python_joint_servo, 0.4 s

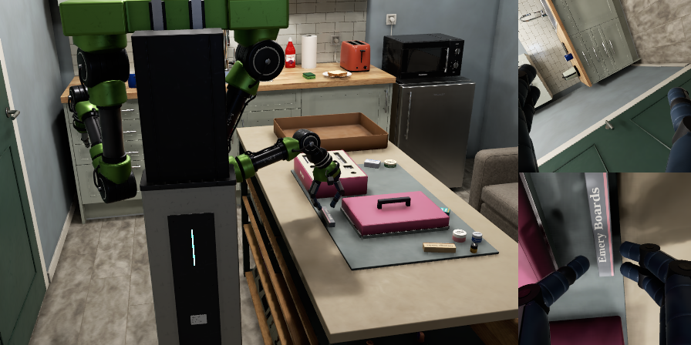R joints 77 -36 141 -8 -66 -168, 116 -436 51, 0 0 -100, -2 100 0, 30, tips 0 -24 145, 12 23 147, -12 23 147. L joints 26 -3 142 0 -109 -48, 499 351 246, 89 -10 -45, -36 45 -82, 126, tips 0 75 145, 12 -74 147, -12 -74 147. Torso joints 688. Base. Camera -1467 -47 827, 92 -10 -38, -11 -99 -2
right.servo_j([1.347, -0.630, 2.458, -0.141, -1.147, -2.927])
right.gripper.move(0.030)
right.move_thumb(0.000, -0.024, 0.145)
right.move_index(0.012, 0.023, 0.147)
right.move_middle(-0.012, 0.023, 0.147)
left.servo_j([0.456, -0.052, 2.472, 0.005, -1.902, -0.832])
left.gripper.move(0.126)
left.move_thumb(0.000, 0.075, 0.145)
left.move_index(0.012, -0.074, 0.147)
left.move_middle(-0.012, -0.074, 0.147)
torso.move(0.688)
base.move(0.000, 0.000, 0.000)

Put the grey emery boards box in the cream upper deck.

right.servo_j([1.350, -0.641, 2.425, -0.141, -1.096, -2.922])
right.move_thumb(0.000, -0.024, 0.146)
